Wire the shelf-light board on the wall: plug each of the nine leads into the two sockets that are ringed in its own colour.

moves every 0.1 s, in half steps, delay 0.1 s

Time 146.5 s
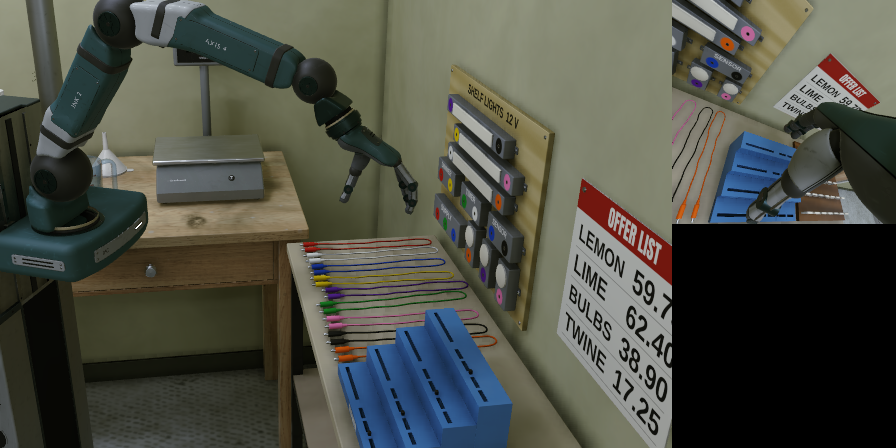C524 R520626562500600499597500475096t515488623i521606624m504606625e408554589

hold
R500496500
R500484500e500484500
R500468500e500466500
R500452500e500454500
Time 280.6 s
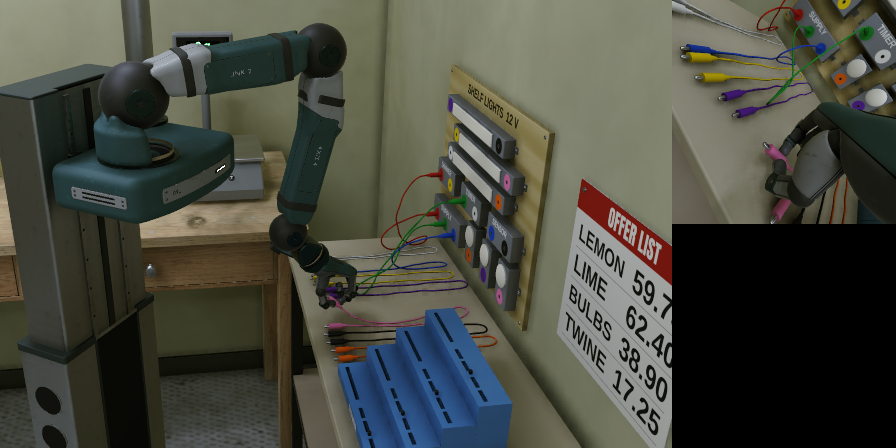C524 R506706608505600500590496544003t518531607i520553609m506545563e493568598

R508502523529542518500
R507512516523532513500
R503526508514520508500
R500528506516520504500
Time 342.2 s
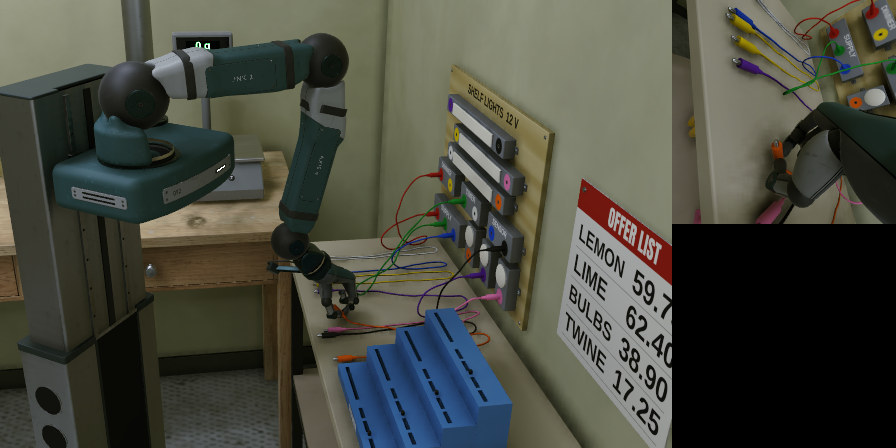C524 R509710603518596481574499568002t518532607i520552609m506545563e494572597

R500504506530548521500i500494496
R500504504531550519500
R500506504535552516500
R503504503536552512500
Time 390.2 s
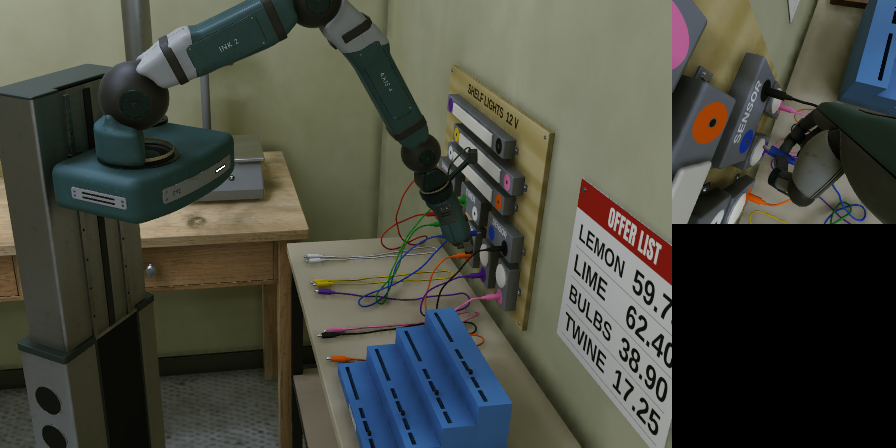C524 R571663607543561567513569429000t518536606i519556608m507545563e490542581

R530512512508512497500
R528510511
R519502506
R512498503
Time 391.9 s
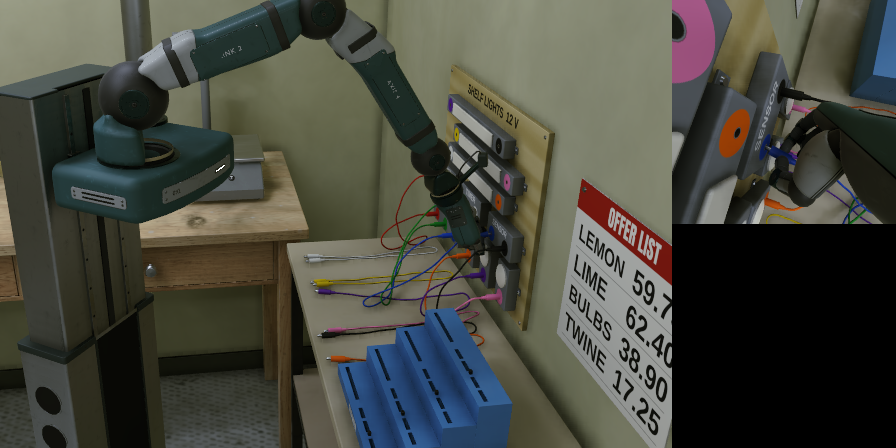C524 R578665609548557566511571431000t517536606i519556608m507545563e492547582

R505492493500500494500t503513493i503485490
R505490493500500494500t503512493i503486490
R504492495t503512494i503487491
R504492495501500496500t503511494
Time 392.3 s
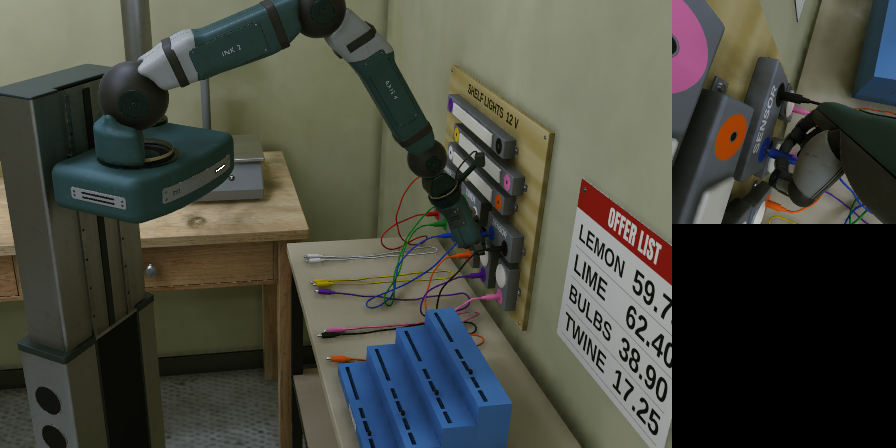C524 R578664608550555567513571431000t517535607i519556609m507545563e492546581

hold
R505494498t502511495i503488492
Rt502510495
hold
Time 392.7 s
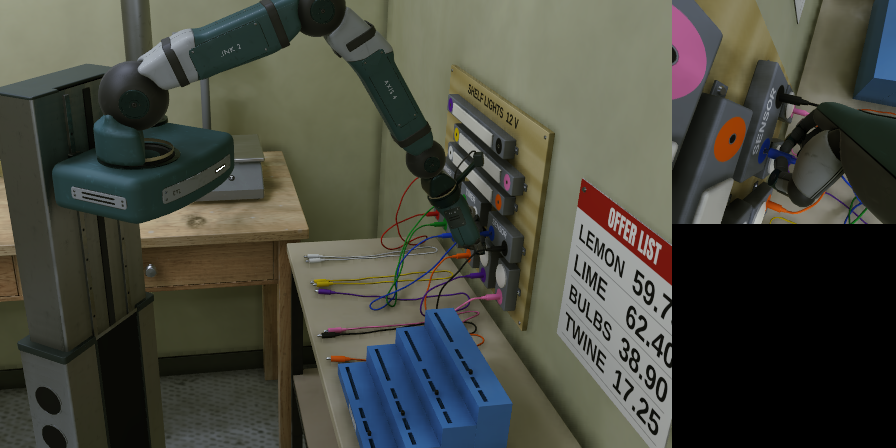C524 R578664608551554567514571431000t517535607i518556609m507545563e492546581

hold
Rt503517490i504483487m500500501
Rt504523485i506478481
hold
R507494499t504524484i506477480
R509492499m500500499
R513492501
R514492502
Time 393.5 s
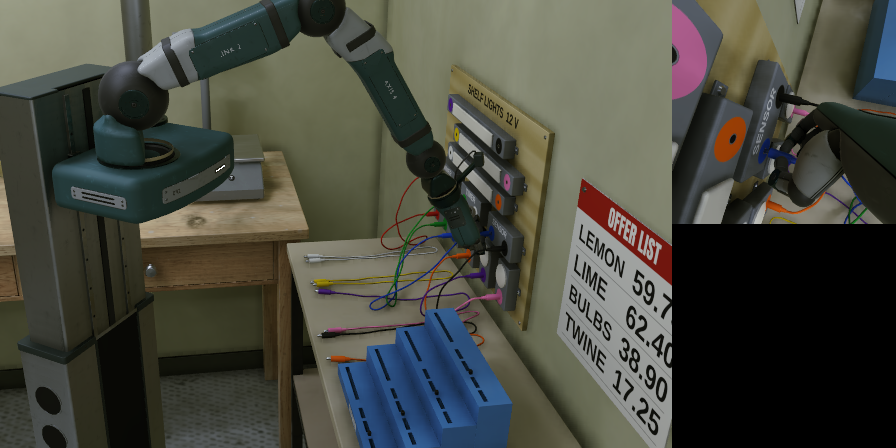C524 R578664608551555567514571431000t517535607i518556609m507545563e492546581

R516492502
R518492503
R520492504
R521492502
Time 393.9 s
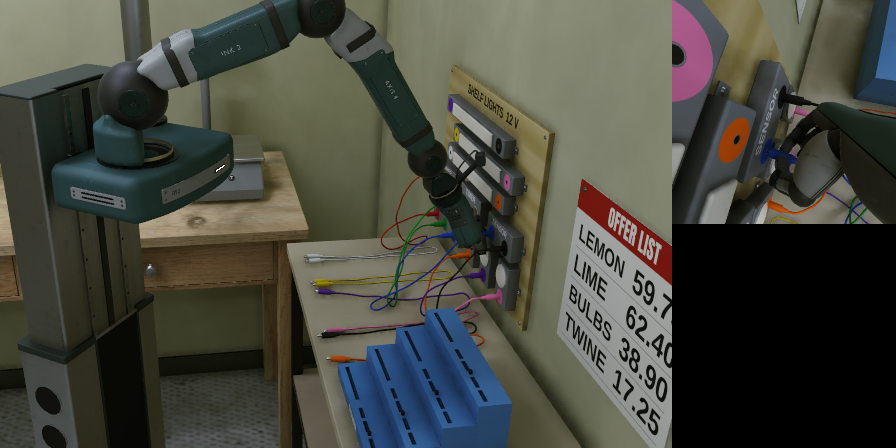C524 R579664608551555567514571431000t516536606i518556609m507545563e492547581

R523492503
R523492503t506524483i506476481
hold
R518494503501500498500
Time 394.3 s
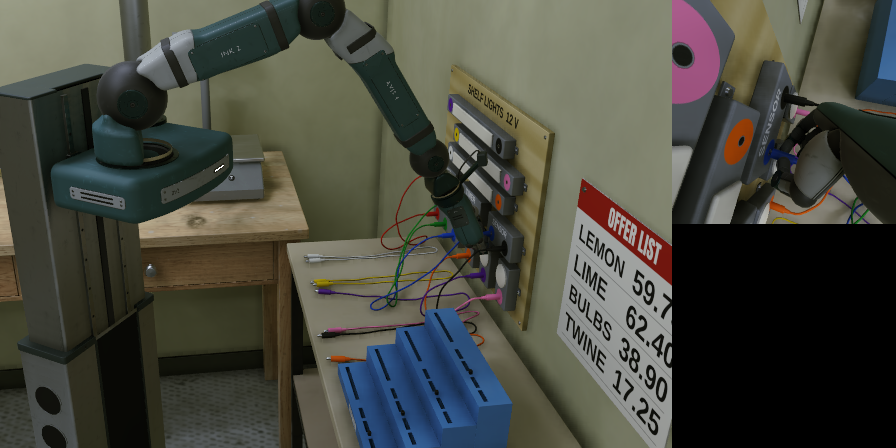C524 R580663608551555567514571431000t515536606i518556609m507545563e493548581

hold
hold
R504496500500500500500t503513493i503486492
R494498498t500499500i500499500
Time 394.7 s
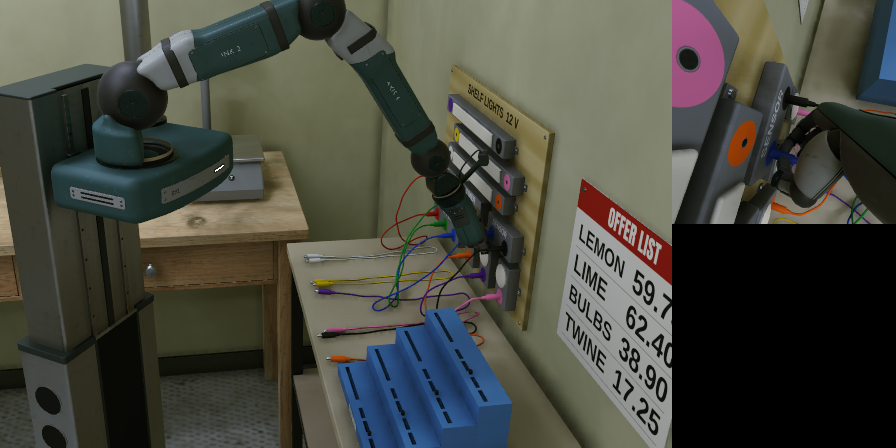C524 R580663608551554567514571431000t515536606i518556609m507545563e493547581

R492500499t500498500i500502500
R494500500500500500500t500496500i500504500
Rt500490499i499512498m500499503
Rt501489500i499511498m500499507
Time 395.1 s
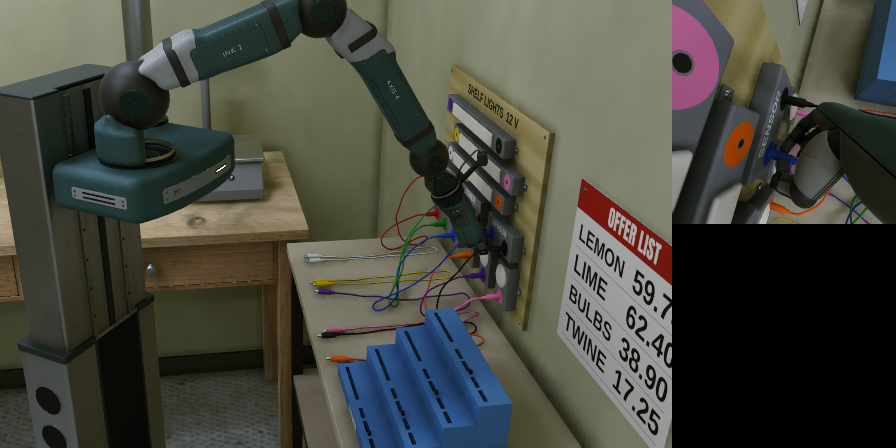C524 R579663608551554567513571431004t515533606i518559609m507545563e492547581

Rt502495500i499507498m500498507
Rt502500501i500501500m500499507
R499498497t501497500i499504500m500500505
R490488487500502500500
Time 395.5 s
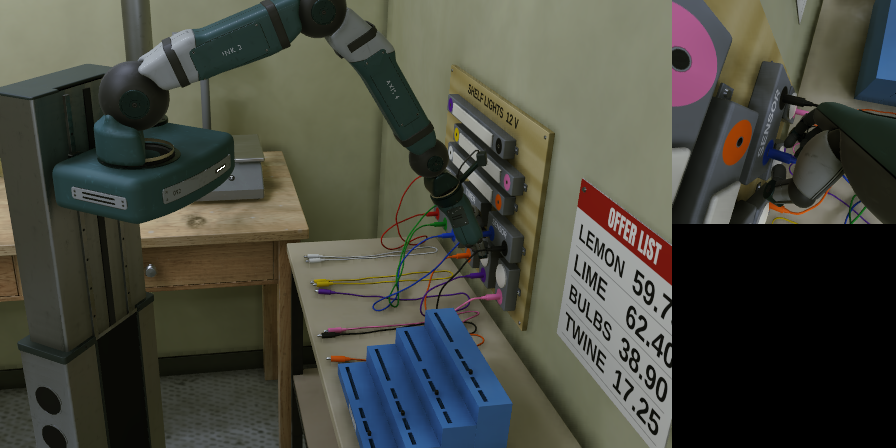C524 R579663608551554567513571431014t517526606i517568608m507543571e492546581

R475476477500504500500t500496500m500501502
R448462473
R427458473498498499500
R413468469489482496500
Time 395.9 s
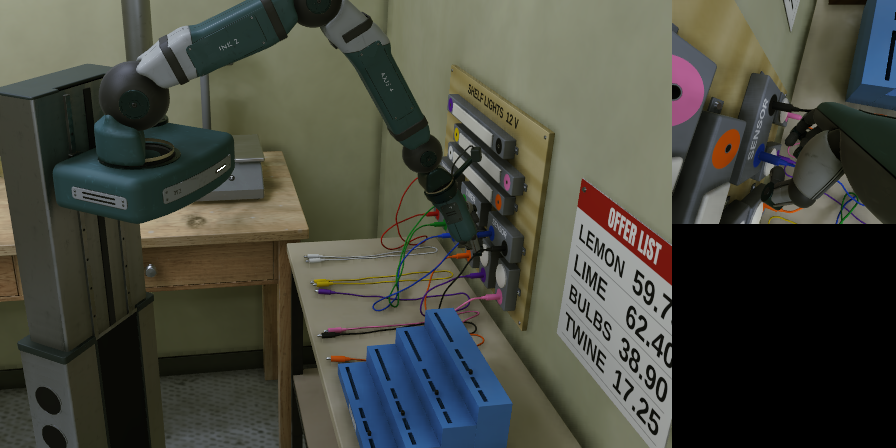C524 R572658604552554566512571431021t517522606i517572608m507544574e487536579

R415488466478464491500
R430510465468452487500
R444524469465448486500
R452530470463446485500
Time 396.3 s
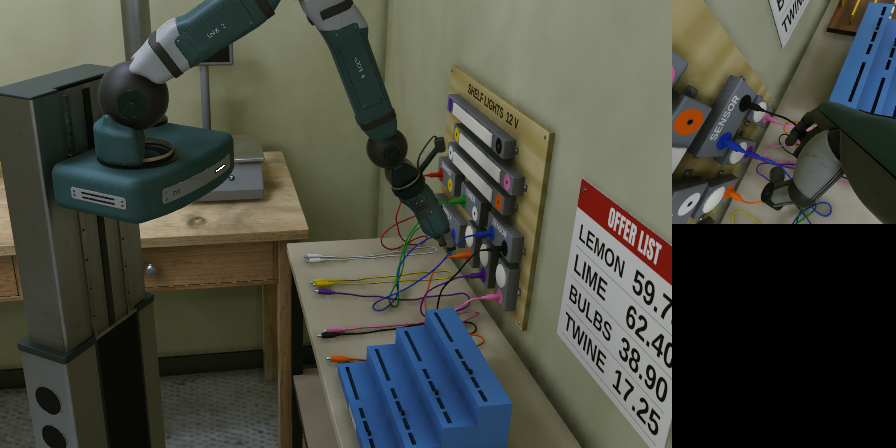C524 R556657597539562568536557426021t517522606i517572608m507544574e484530575

R454530471461446484500
R454530471460448486500
R454530471460448486500
R456530471458448485500
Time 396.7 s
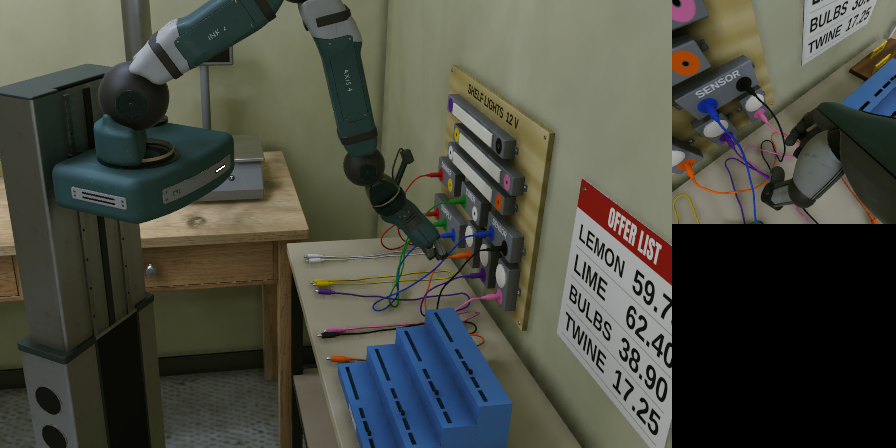C524 R545663590522577560568532434021t517522606i517572608m507544574e486532572

R456528471458448487500
R456528471458450487500
R456528471456450487500
R455528473455450488500
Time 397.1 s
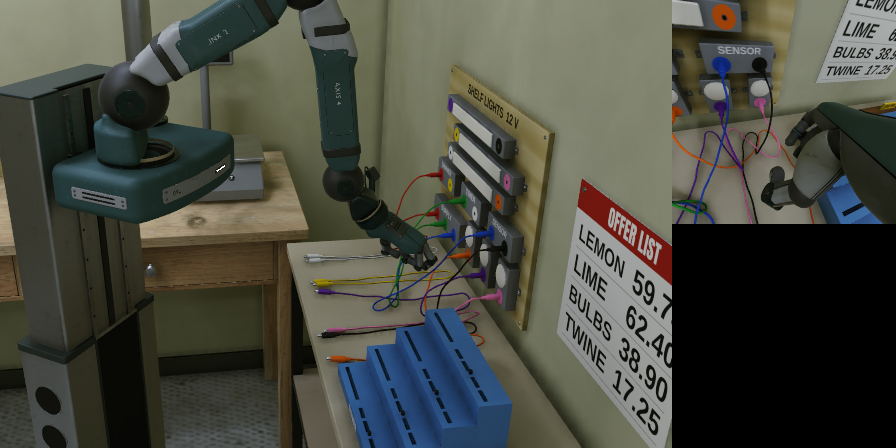C524 R536670583512591540590507457021t517522606i517572608m507544574e488535570

R457528474455450488500
R457528474455452488500
R455528473453452488500
R454528475452452489500
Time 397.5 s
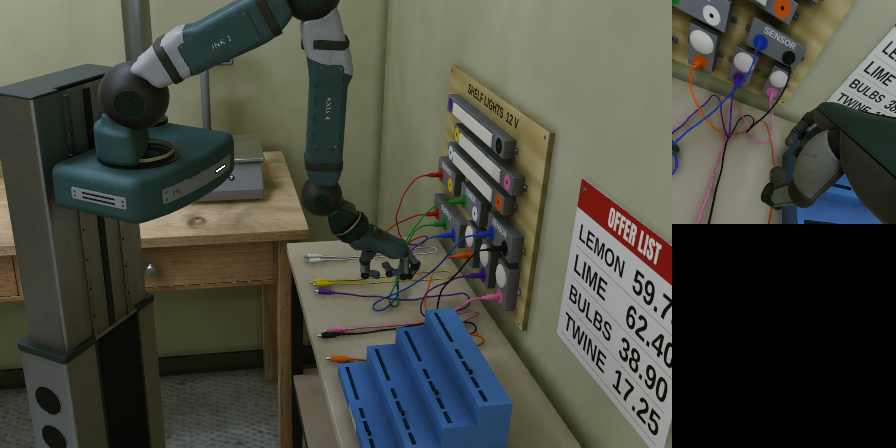C524 R527676577511599513599490491021t517522606i517572608m507544574e491540568

R456528476452454489500
R456528476452454489500
R455530473451454489500
R455530473450456491500
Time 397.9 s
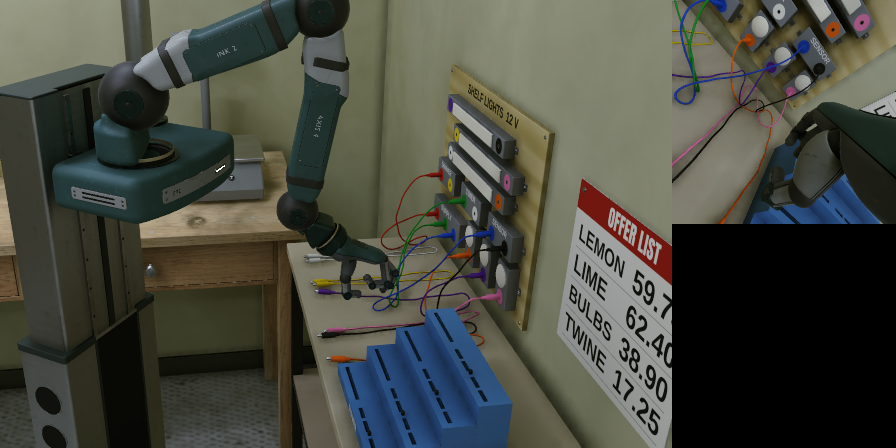C524 R518682570520597484595485529021t517522606i517572608m507544574e495548567

R455530473450456491500
R456540476450458491500
R460554477454462490500
R474568483468476494500
